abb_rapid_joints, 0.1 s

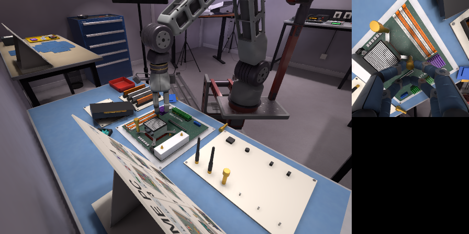R joints 57 19 104 0 56 116, 604 -429 77, 1 0 -100, -99 -12 -1, 11, tips 17 -13 147, 18 13 146, -18 5 143, -18 -6 143. Torso joints 260. Base. Camera 1159 -365 439, -81 -1 -59, -1 100 -1
MoveAbsJ [56.5,19.4,104.1,0.5,56.3,116.5], vmax, fine, tool0;
g_MoveTo 10.9;
Set_thumb [17.3,-13.5,146.6];
Set_index [18.4,13.4,146.1];
Set_middle [-18.4,4.8,142.7];
Set_ring [-18.4,-5.8,143.0];
Set_torso [260.2];
Set_base [0.0,0.0,0.0];

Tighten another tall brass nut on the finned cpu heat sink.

MoveAbsJ [56.0,19.7,103.3,0.4,57.1,134.3], vmax, fine, tool0;
g_MoveTo 0.0;
Set_thumb [18.3,4.7,137.4];
Set_index [18.4,-11.3,133.5];
Set_middle [-18.4,-10.2,133.9];
Set_ring [-18.4,9.8,134.1];
